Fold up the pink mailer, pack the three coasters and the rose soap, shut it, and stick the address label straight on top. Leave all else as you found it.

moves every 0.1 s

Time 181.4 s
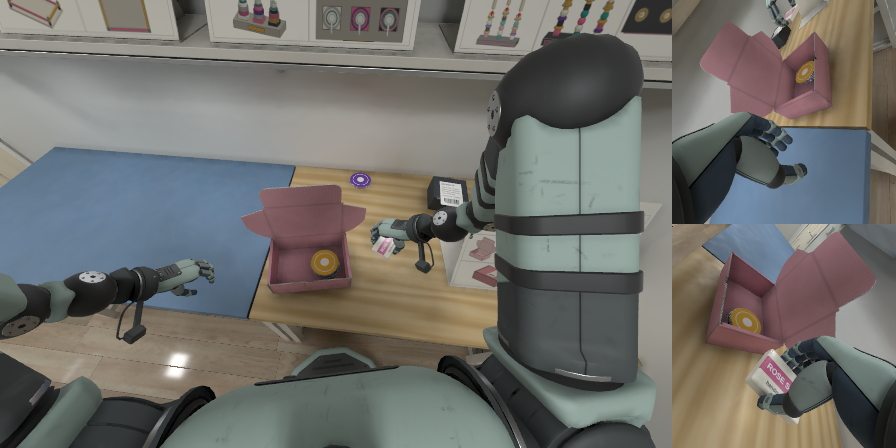C556 R529634324497600502416497555046t512509604i518567605m503568605r490568602e543525297 L418633297499600508430505429030t513482604i518440605m504440606r489439602e403522262 E494555

R446505491500488500500e471502495
R446505488501487500500t504539488r500495500e482500495
R448505486500486501500e491501498
R448505487500485501500e497503502
R447506489500484500500e495506504
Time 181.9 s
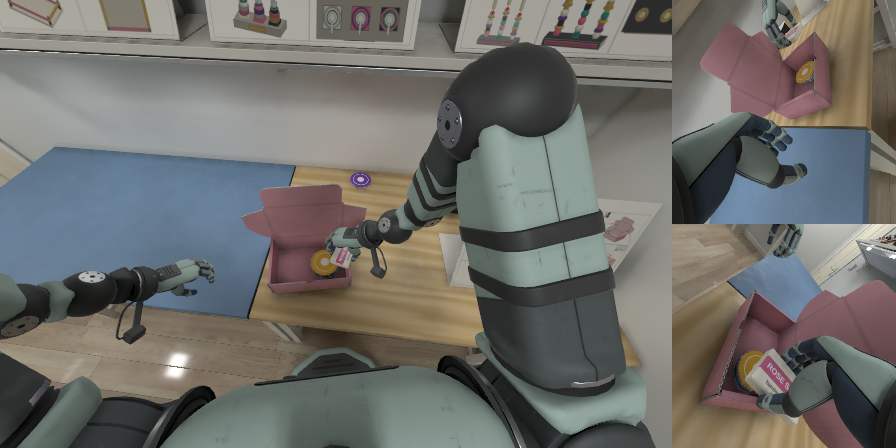C556 R500637318497600501406497533046t513509605i518567605m503568605r490568602e534526296 L418633297499600508430505429030t513482604i518440605m504440606r489439602e403522262 E494555

R447506492500484500500e494511507
R447506496500484500500e495517511
R448506501501484500500e494520513
R454505503501486501500e491521512
R462504503500489501500e490520509
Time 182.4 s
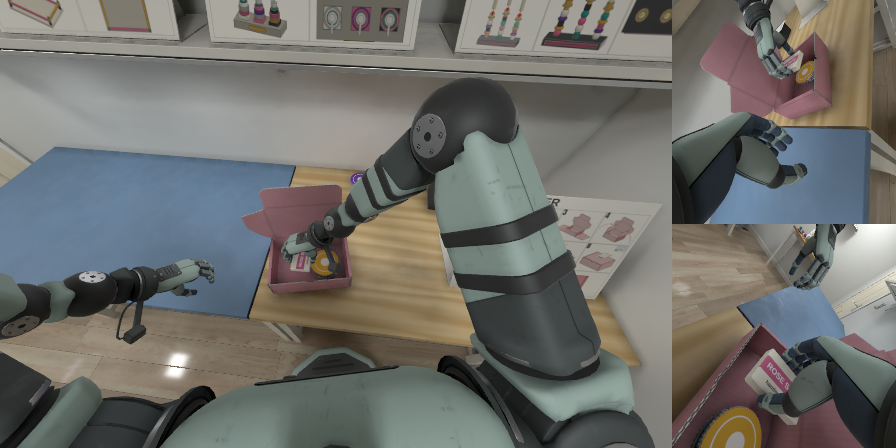C556 R473641317497600500400497505046t513509605i518567605m503568605r490568602e530534301 L418633297499600508430505429030t513482604i518440605m504440606r489439602e403522262 E494555

R476502502500493500500e494514506
R490500501e498507503
hold
hold
hold
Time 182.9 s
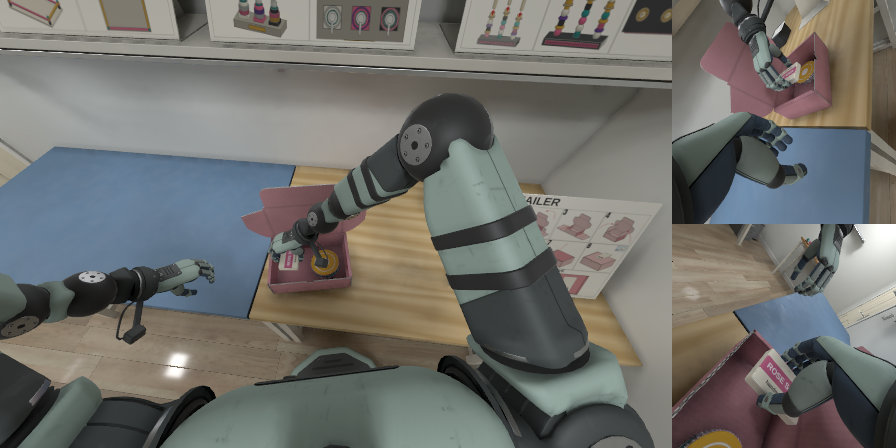C556 R466641318497600500400497499046t513509605i518567605m503568605r490568602e528537302 L418633297499600508430505429030t513482604i518440605m504440606r489439602e403521262 E494555

hold
hold
R502500499
R503500499
hold
hold
